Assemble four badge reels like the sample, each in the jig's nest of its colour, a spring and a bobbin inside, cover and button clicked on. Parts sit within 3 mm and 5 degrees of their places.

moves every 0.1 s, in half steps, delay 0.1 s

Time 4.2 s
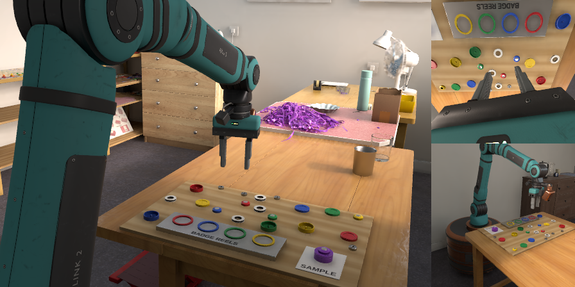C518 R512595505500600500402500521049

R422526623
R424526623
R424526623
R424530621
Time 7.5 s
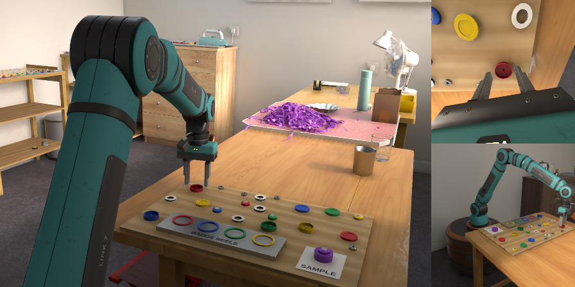C518 R489624543500600500402500521049

R498506500
R498514500
R498516500
R500512498
R500506498
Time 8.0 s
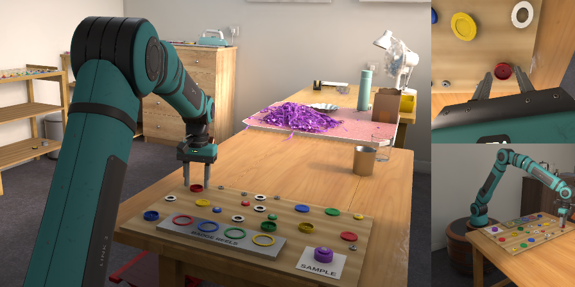C518 R489627543500600500402500521049

hold
hold
R500498498500500500486
hold
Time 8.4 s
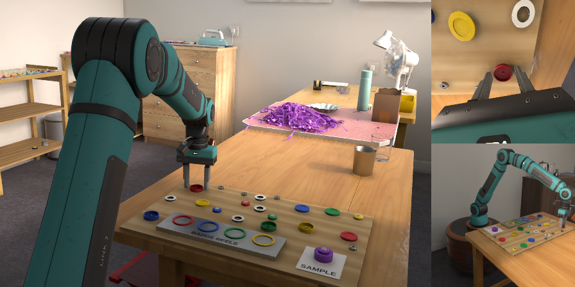C518 R489627543500600500402500521049

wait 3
R500498498500500500494
hold
hold
R500484498
R500468498
R499450488
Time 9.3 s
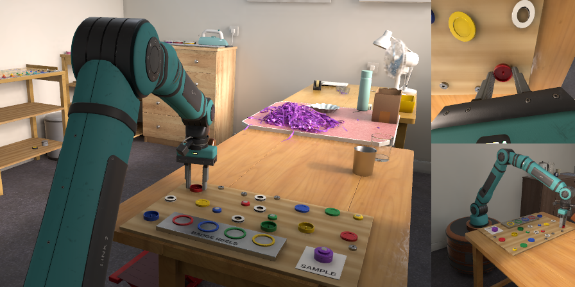C518 R489627543500600500402500521039

R498440474
R495450438
R491468402
R487484376
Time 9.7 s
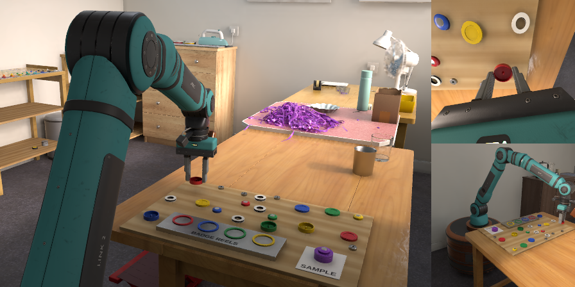C518 R488619538500600500402500521039

R487492364498500500500
R486496360
R486496360
R486498358
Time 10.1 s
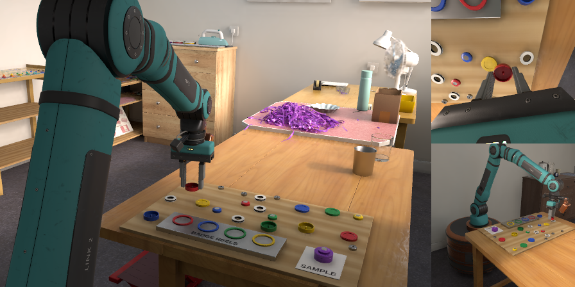C518 R486618514500600500402500521039

R486496360
R487498372
R489498392
R490498418
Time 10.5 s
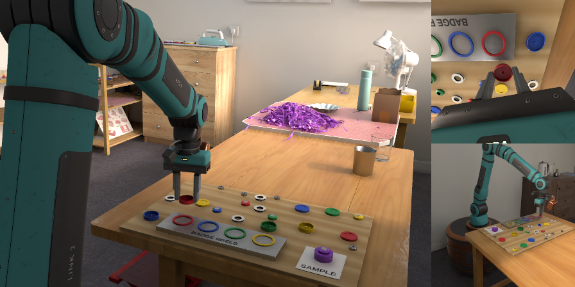C518 R484618496500600500402500521039

R494498442
R496498464
hold
hold
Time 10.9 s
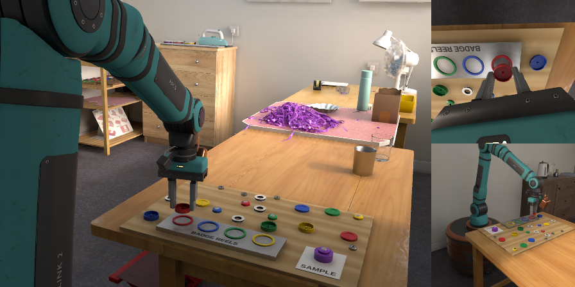C518 R483618487500600500402500521039

hold
hold
R500512500
R502526500
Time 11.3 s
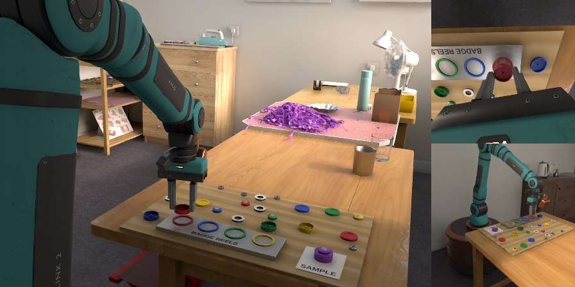C518 R483618486500600499402500521039

R502534500
R502530498
R500522498
R500514498
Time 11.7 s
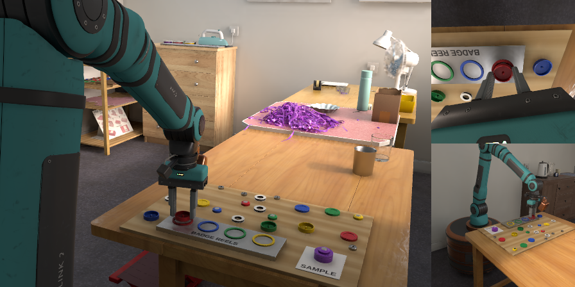C518 R483623486500600499402500521039

hold
hold
hold
R500498498500500500510
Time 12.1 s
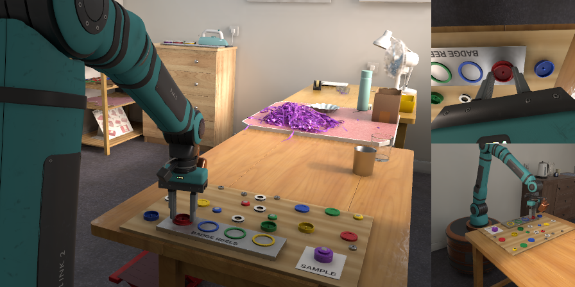C518 R483624487500600500402500521039

hold
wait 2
R500496498
R500486498
R496474501
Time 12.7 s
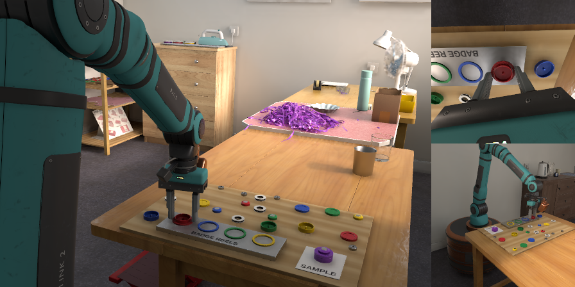C518 R483624486500600499402500521049

R483466506
R464466514
R434478527
R410492536
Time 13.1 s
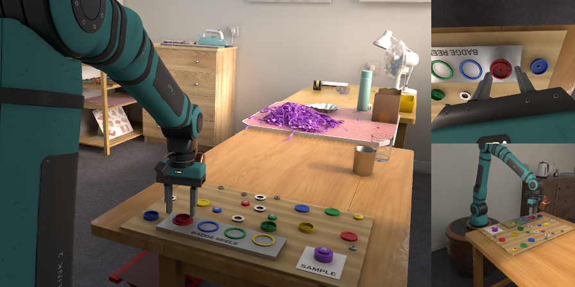C518 R480620488500600500402500521049

R406512537
R415524533
R438528524
R457526518
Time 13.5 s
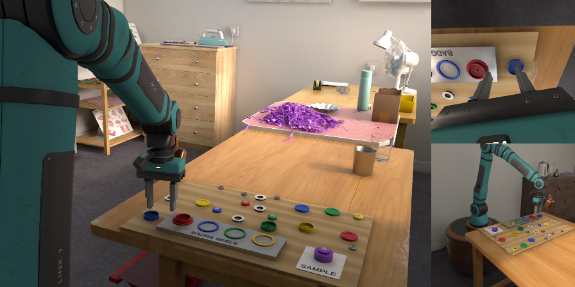C518 R465622494500600499402500521049

R475516509
hold
R496500499502500500500
hold
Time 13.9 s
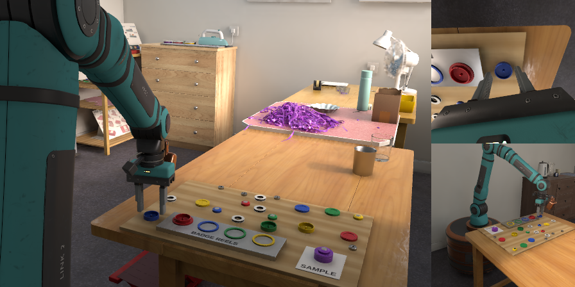C518 R462625495500600499402500521049

R500498498
hold
hold
R500506498
R500512498
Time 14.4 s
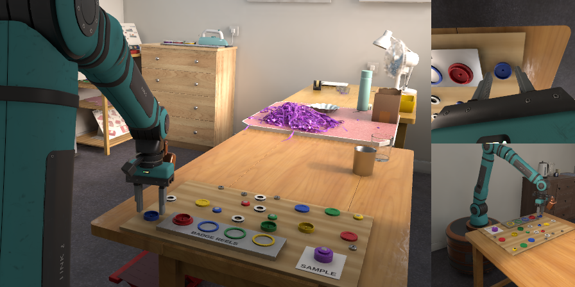C518 R462625495500600500402500521049

R500514498
R502510498
hold
R502502498
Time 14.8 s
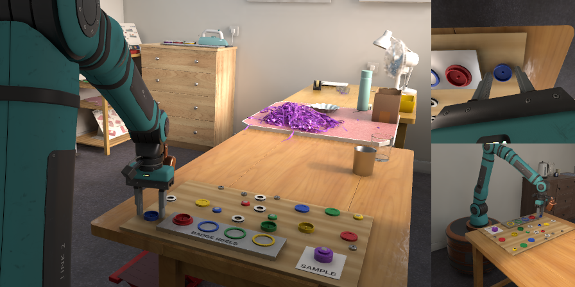C518 R462627495500600500402500521049

R500500500
R500500500500500500486
hold
R500498498
